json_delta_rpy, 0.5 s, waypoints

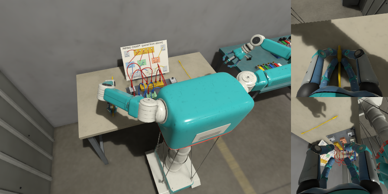R 303 -397 340, 22 48 -85, -39 84 38, 40, tips 0 -26 123, 27 0 123, 0 27 124, -27 0 123. L 368 445 17, -68 14 -72, -37 78 50, 19, tips 0 18 123, 18 0 123, 0 -14 121, -15 0 122. Base. Camera -358 424 1075, 58 -20 -79, -31 -95 1

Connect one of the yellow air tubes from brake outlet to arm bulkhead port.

{"right": {"position": {"x": 0.3, "y": 0.8, "z": 0.6}, "grip": 0.32, "thumb": {"thumb_x": 0.0, "thumb_y": 0.3, "thumb_z": -0.6}, "index": {"index_x": 0.1, "index_y": 0.0, "index_z": 0.0}, "middle": {"middle_x": 0.0, "middle_y": 0.7, "middle_z": -0.7}, "ring": {"ring_x": -0.2, "ring_y": 0.0, "ring_z": -0.5}}, "left": {"position": {"x": -2.9, "y": 0.7, "z": -3.8}, "rotation": {"roll": -0.6, "pitch": 0.4, "yaw": 0.4}, "grip": 0.11, "thumb": {"thumb_x": 0.0, "thumb_y": -9.8, "thumb_z": 0.1}, "index": {"index_x": -10.1, "index_y": 0.0, "index_z": 0.2}, "middle": {"middle_x": 0.0, "middle_y": -4.7, "middle_z": 2.1}, "ring": {"ring_x": -4.9, "ring_y": 0.0, "ring_z": 2.0}}, "base": {"forward": -0.5, "left": 0.0, "turn_left": 0.0}}
